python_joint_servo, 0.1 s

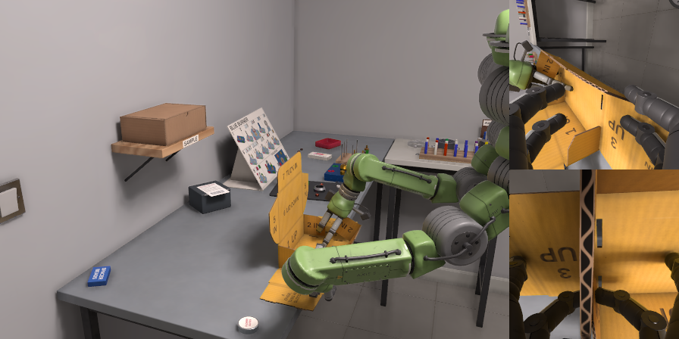R joints -14 -13 28 90 23 -98 -46, 521 -114 880, 42 -1 -91, 1 100 0, 126, tips 18 -78 146, 18 79 144, -18 6 138, -18 -7 138. L joints 29 -12 50 48 113 -144 -51, 436 176 919, 3 -86 -50, -2 50 -86, 60, tips 18 38 147, 18 -38 147, -18 -38 147, -18 38 146. Torso joints 790. Base. Camera 193 1173 1525, 38 -87 -31, -92 -40 -2
right.servo_j([-0.248, -0.223, 0.493, 1.574, 0.407, -1.707, -0.795])
right.gripper.move(0.126)
right.move_thumb(0.018, -0.078, 0.146)
right.move_index(0.018, 0.079, 0.144)
right.move_middle(-0.018, 0.006, 0.138)
right.move_ring(-0.018, -0.007, 0.138)
left.servo_j([0.508, -0.202, 0.868, 0.835, 1.967, -2.518, -0.886])
left.gripper.move(0.060)
left.move_thumb(0.018, 0.038, 0.147)
left.move_index(0.018, -0.038, 0.147)
left.move_middle(-0.018, -0.038, 0.147)
left.move_ring(-0.018, 0.038, 0.146)
torso.move(0.790)
base.move(0.000, 0.000, 0.000)

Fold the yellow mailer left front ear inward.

right.servo_j([-0.248, -0.214, 0.474, 1.552, 0.400, -1.680, -0.806])
right.move_thumb(0.020, -0.066, 0.150)
right.move_index(0.018, 0.071, 0.147)
right.move_middle(-0.018, -0.005, 0.133)
right.move_ring(-0.018, 0.003, 0.134)
left.servo_j([0.453, -0.188, 0.845, 0.855, 1.932, -2.440, -0.900])
left.move_ring(-0.018, 0.038, 0.147)
